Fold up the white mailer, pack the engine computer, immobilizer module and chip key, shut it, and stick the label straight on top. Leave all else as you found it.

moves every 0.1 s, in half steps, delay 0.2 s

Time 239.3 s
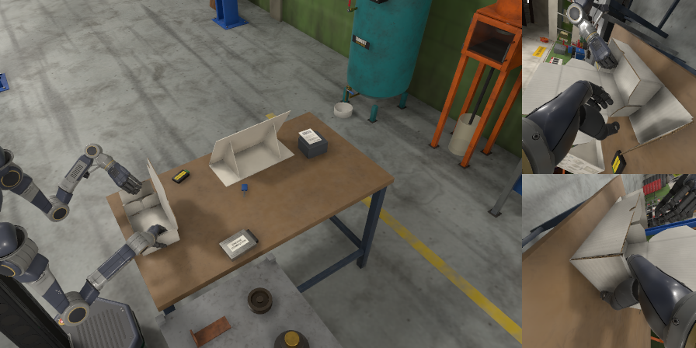C544 R382841499546586522454502589004t515532624i520550624m504551625r488551621l472551609e325812410 L341814560544587520449507586039t515480624i522426626m504426625r487426621l472423609e265810529

L481502542499498510500
L492500513
hold
hold
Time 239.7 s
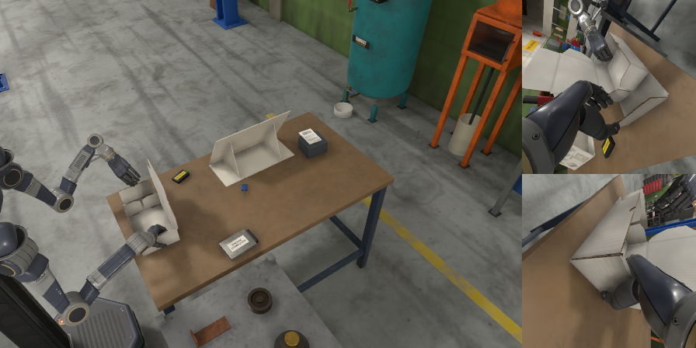C544 R382841499546586522454502589004t515532624i520551624m504551625r488551621l472550609e324812410 L337814570538590518448505585040t515480624i522426626m504426625r487425621l472423609e267808536

Ri500495498m501490495
L500502498
hold
L500502498
hold
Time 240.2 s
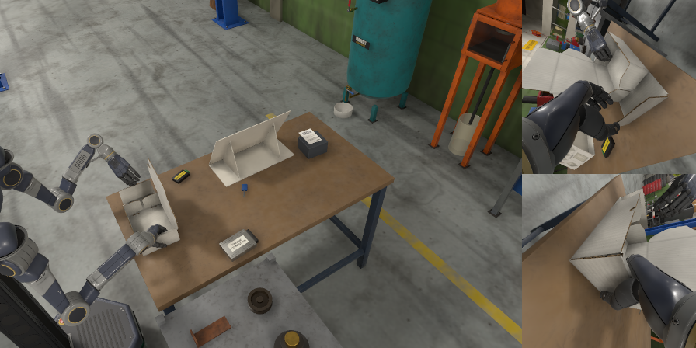C544 R382841499546586522454502589004t515532624i520551624m503551625r488551621l472550609e325812410 L337815570538590519448505585040t515480624i522426626m504426625r487425621l472423609e267808535

hold
hold
Ri500496499l502497499 L501524506500502500500
L503548510500504500500
L503558506
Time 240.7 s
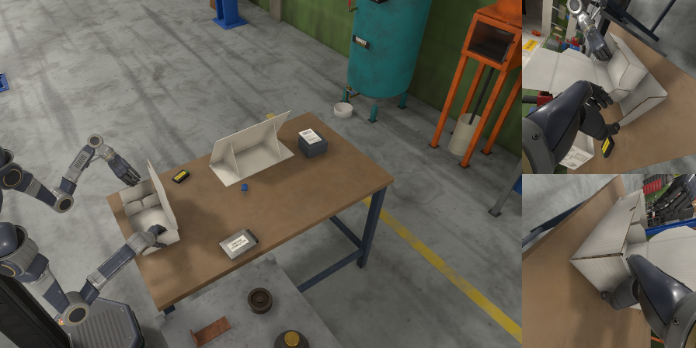C544 R382841499546586522454502589004t515532624i520551624m503551625r488551621l472550610e324812410 L337817570538590519448505585040t515480624i522426626m504426625r487425621l472423609e266808535

L504554498t500495500i499505500m500504500r500504500l500504500
L503542492t500487500i499513500m500512500r500511500l500512500
L503528494i500513500m500512500r500511500l500512500
Ri500497498l502496498 Lt501497499i500503499m500501499l500507500
